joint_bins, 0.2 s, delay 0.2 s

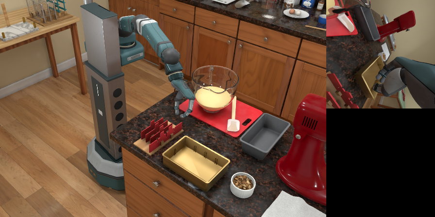R joints 107 60 37 39 -40, -181 -770 1070, -44 -11 -89, 25 -97 0, 14, tips 15 33 124, 21 61 125, 4 61 125. Torso joints 642. Base. Camera -938 -1565 1915, 51 61 -60, 77 -63 1

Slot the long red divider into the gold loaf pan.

130 126 136 124 130 36 128 128 128 128 128 128 128 128 128 128 128 128 128
